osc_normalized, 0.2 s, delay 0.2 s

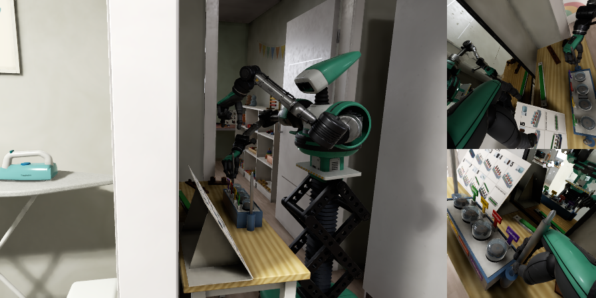R 394 -171 129, -4 30 -95, 89 44 10, 3, tips 17 39 124, 24 56 125, 5 58 125, -10 43 56, -22 42 51. L 504 147 424, 0 0 -100, -50 87 0, 48, tips 15 -4 124, 15 -90 125, 6 -44 74, -10 -41 66, -22 -40 60. Base. Camera 826 1310 549, -24 -95 -18, -97 24 3

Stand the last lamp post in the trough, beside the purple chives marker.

[0.003, 0.002, -0.034, 0.000, 0.000, 0.000, 1.00, 0.000, 0.000, 0.000, 0.000, 0.000, 0.000, 0.000, 0.000, 0.000, 0.000, 0.000, 0.000, 0.000, 0.000, 0.000, 0.000, 0.000, 0.000, 0.000, 0.000, 0.000, 0.00, 0.000, 0.000, 0.000, 0.000, 0.000, 0.000, 0.000, 0.000, 0.000, 0.000, 0.000, 0.000, 0.000, 0.000, 0.000, 0.000, 0.000, 0.000]
